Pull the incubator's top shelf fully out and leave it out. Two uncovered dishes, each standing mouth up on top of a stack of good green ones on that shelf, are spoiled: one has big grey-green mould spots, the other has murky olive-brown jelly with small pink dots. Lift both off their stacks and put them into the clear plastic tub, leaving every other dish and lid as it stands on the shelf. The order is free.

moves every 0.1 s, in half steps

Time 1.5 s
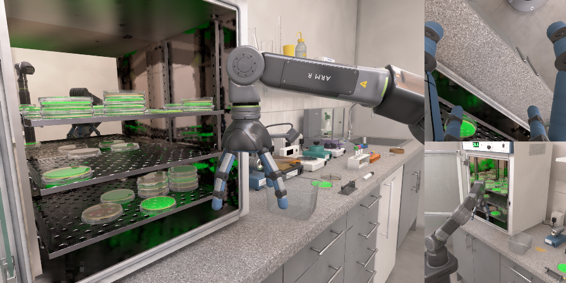C508 R518543379500600500427500432150t500414647i586500647m500586647r414500647e604505359

Rt500501500i499500500m500499500r501500500
Rt500503500i495500501m500495501r505500501
Rt500513504i494500501m500482505r506500501
Rt500514504i493500501m500482505r507500501
Rt500513503i493500501m500482504r507500501
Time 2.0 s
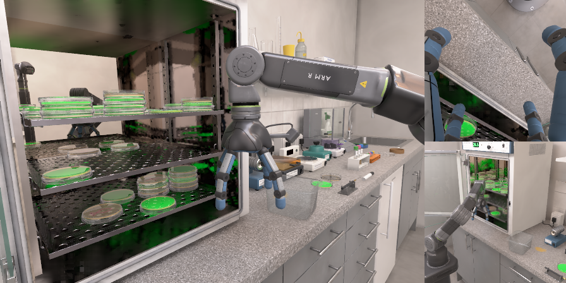C508 R518543379500600500427500432137t500422649i580500648m500575650r420500648e604505359

Rt500508501i493500501m500482502r507500501
Rt500506500i493500500m500482501r507500500
Rt500506500i494500500m500482500r506500500
Rt500507499i494500500m500482499r506500500
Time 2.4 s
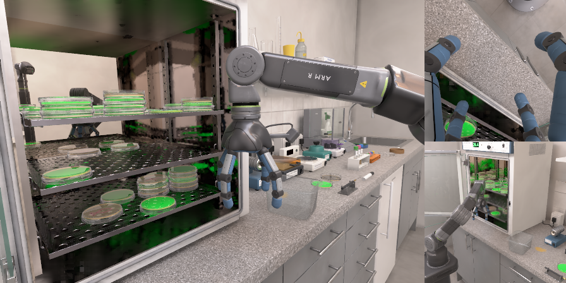C508 R518543379500600500427500432103t500434651i572500648m500554653r428500648e604505359

Rt500507499i494500499m500482498r506500499
Rt500508498i494500499m500483497r506500499
Rt500510498i494500499m500483496r506500499
Rt500510497i494500499m500483495r506500499
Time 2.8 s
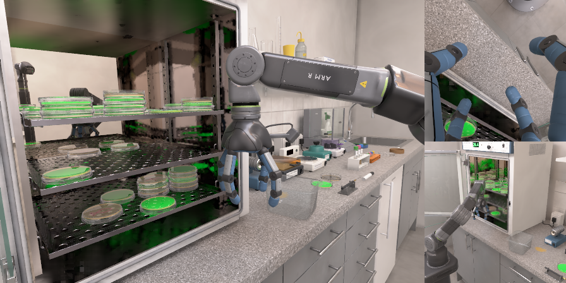C508 R518543379500600500427500432072t500444649i564500648m500532650r436500648e604505359

Rt500507498m500484494
Rm500484493
R498496500500498500500m500485493
R490480501502490498500m500485492
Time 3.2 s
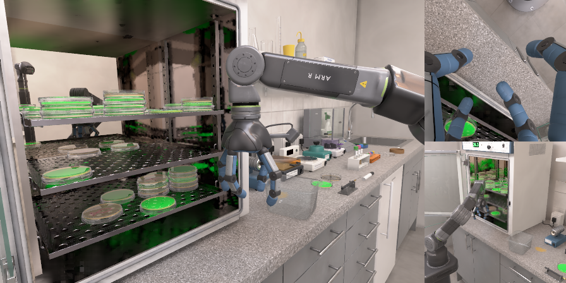C508 R518543379500600500427500431042t500453647i559500647m500511642r441500647e604505359

R478458501505480495500m500486491
R464432501511462491500m500487490e438468484
R452412500516444488500m500487490e421446458
R446400499522426487500m500488489e419438439
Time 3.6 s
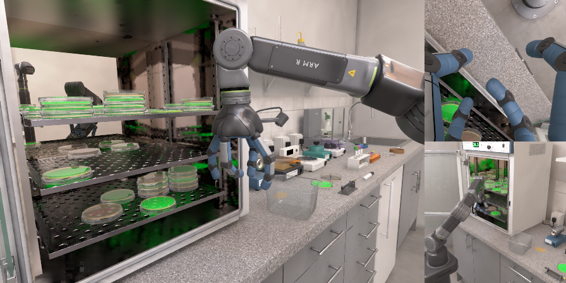C508 R513534379504600505441506419025t500453647i559500647m500494631r441500647e595501357

R446394499526414489500m500489488e424442432
R448396499527406491500m500490488e441454438
R450400500527404495500m500492488e455464444
R447406503527402497500m500494490e465476459
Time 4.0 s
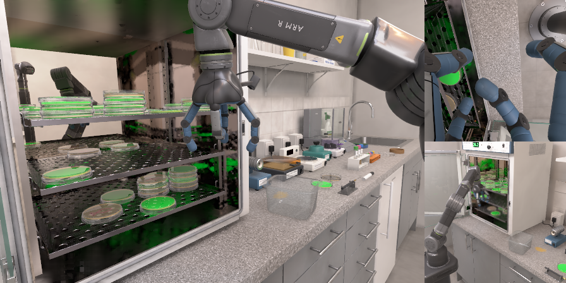C508 R504516380502598521489522403013t500453647i559500647m500481617r441500647e584492347

R443410507526404501500m500497492
R437416516524406505500m500498493
R431424521519412507500m500499494
R430436527515424506500m500500494
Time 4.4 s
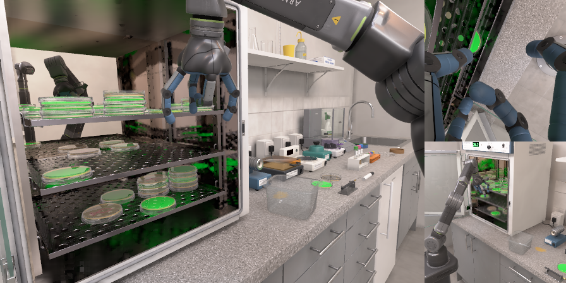C508 R495503381488594531534533412009t500453647i559500647m500478608r441500647e578492345

R434450530511438505500m500500495
R446462525507454505500m500500495
R459474521505470505500m500501495
R474484511m500501495
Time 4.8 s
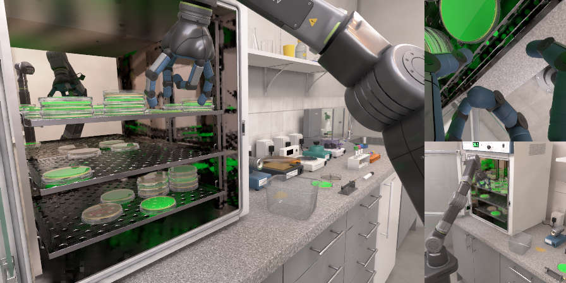C508 R483494386473592529562540432009t500453647i559500647m500478601r441500647e568495348

R489494507502494502500m500501495
Rm500501496
R500500500
Rm500500498
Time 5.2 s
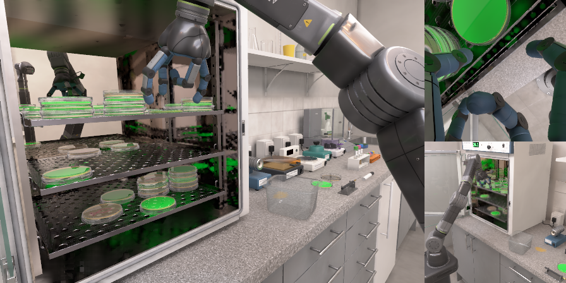C508 R482493387472591529563541434011t500453647i559500647m500479595r441500647e566495348

hold
R492506499
R478516497500502500500
R468532496
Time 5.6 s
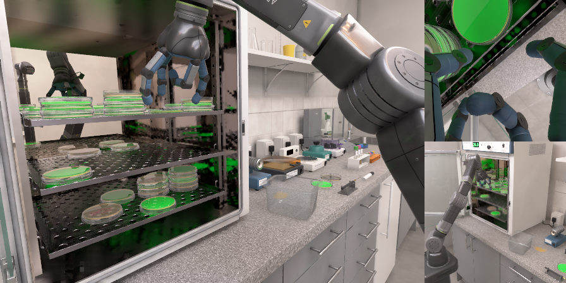C508 R481494386471591529563541434011t500453647i559500647m500479594r441500647e566495348

R467546494
R476554497500502500500
R486554498
R494544499
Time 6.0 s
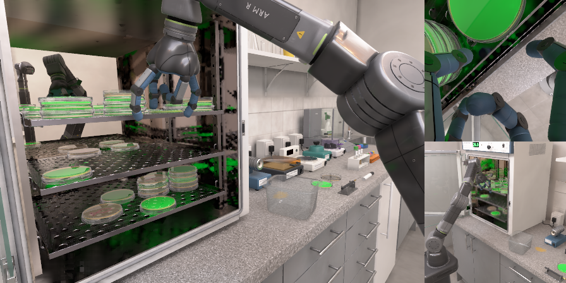C508 R476502386472591530563541434011t500453647i559500647m500479594r441500647e567496350

R498534500
R505520495
R512510487
R523504475t500502500
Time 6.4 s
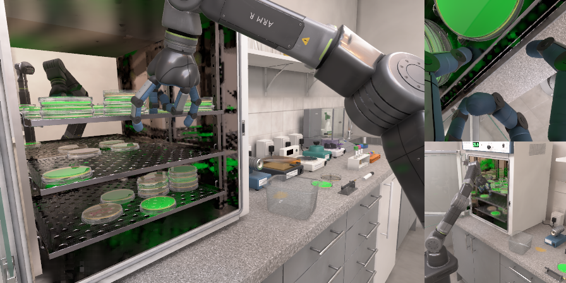C508 R476506385472591530562541434013t500450647i559500647m500479594r441500647e571496352

R533504464t500505499
R547504450t500508499
R559502437t500516497
R570500424t500523496
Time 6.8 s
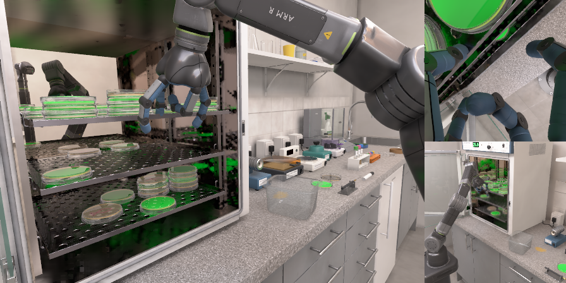C508 R482507378471591530562542434016t500447647i559500647m500479594r441500647e580494350

R577500415t500527494
R580502411t500527494
R577504415t500524494
R568506426t500517497
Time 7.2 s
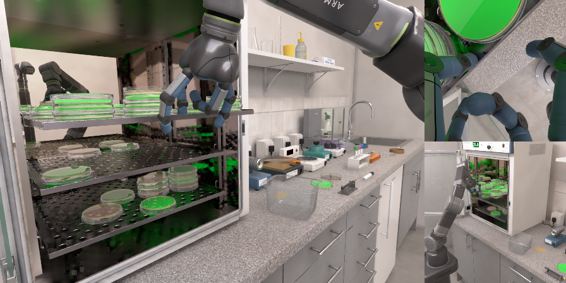C508 R495506365470590531562543434002t500461645i559500647m500479594r441500647e593494347

R559508437t500508499
R547510450t500498502
R535510462t500490502
R526508471t500487501
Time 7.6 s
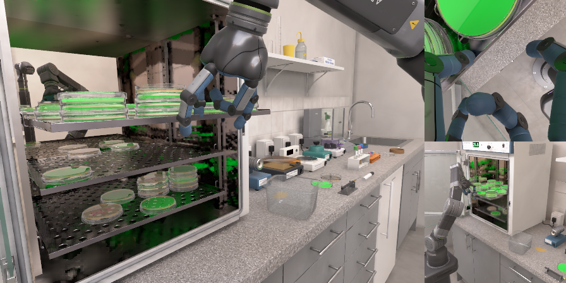C508 R503506356471590531562543434010t500453648i559500647m500479594r441500647e600495348

R521506478t500491499
R519502480t500500498
R516500482t500513497
R512498485t500524496
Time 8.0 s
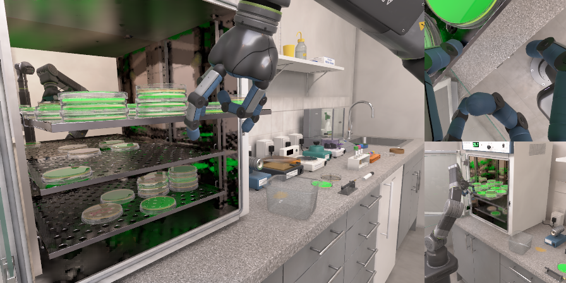C508 R506507353472591530562541434023t500440646i559500647m500479594r441500647e602496348

R509500489
hold
hold
R502500496
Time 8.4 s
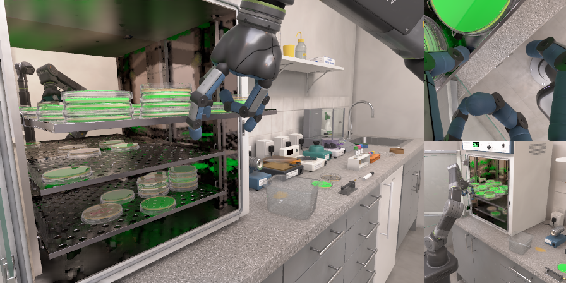C508 R506507353472591530562541433014t500449645i559500647m500479594r441500647e602496348

R500494500
R497484506
R497470506
R501454504500502500500
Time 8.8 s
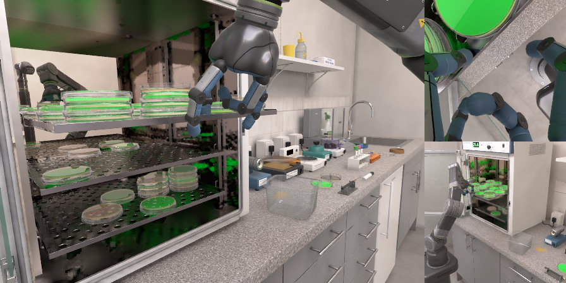C508 R506505354472591530562541433009t500454645i559500647m500479594r441500647e600495348

R510432501500512500500
R512416502498524500500t500506498
R488404496498536502500
R459404491500540502500
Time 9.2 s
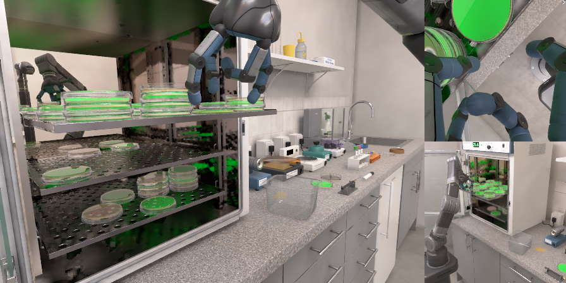C508 R507492354475592531555540426000t500465642i559500647m500479594r441500647e595491341

R443424491504532502500
R446448495506520503500
R455468502506510503500
R457478505506506503500
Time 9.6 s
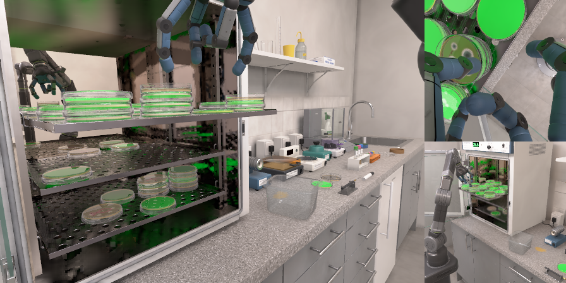C508 R498482353479591536543542420000t500466642i559500647m500479594r441500647e581484327

R459480505506504503500
R463480509506502503500
R464482512506500503500
R464484514506498503500
